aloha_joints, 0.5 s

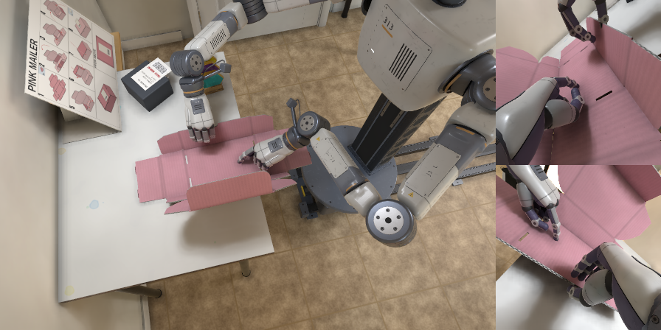R joints 53 40 -51 84 90 -69 -46, 589 -166 851, 2 7 -100, 27 96 7, 15, tips 16 28 125, 21 57 126, 4 59 125, -12 59 122, -28 67 110. L joints 67 22 -101 114 12 -79 93, 488 -28 795, 22 -6 -97, -95 20 -22, 0, tips 33 -78 94, 28 -110 121, 6 -40 64, -10 -37 59, -22 -37 55. Torso joints 647. Camera 717 344 1761, -18 -36 -92, -87 49 -2
[1.175, 0.382, -1.771, 1.982, 0.207, -1.385, 1.632, 0.00, 0.033, -0.078, 0.094, 0.028, -0.110, 0.121, 0.006, -0.040, 0.064, -0.010, -0.037, 0.059, -0.022, -0.037, 0.055, 0.932, 0.705, -0.886, 1.457, 1.571, -1.211, -0.804, 0.15, 0.016, 0.028, 0.125, 0.021, 0.057, 0.126, 0.004, 0.059, 0.125, -0.012, 0.059, 0.122, -0.028, 0.067, 0.110, 0.647]

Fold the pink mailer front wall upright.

[1.173, 0.376, -1.774, 1.959, 0.266, -1.376, 1.606, 0.00, 0.033, -0.077, 0.094, 0.026, -0.080, 0.127, 0.006, -0.040, 0.065, -0.010, -0.038, 0.059, -0.022, -0.037, 0.055, 0.939, 0.687, -0.892, 1.446, 1.563, -1.210, -0.799, 0.03, 0.015, 0.036, 0.123, 0.021, 0.048, 0.124, 0.004, 0.053, 0.124, -0.012, 0.048, 0.122, -0.028, 0.050, 0.110, 0.647]
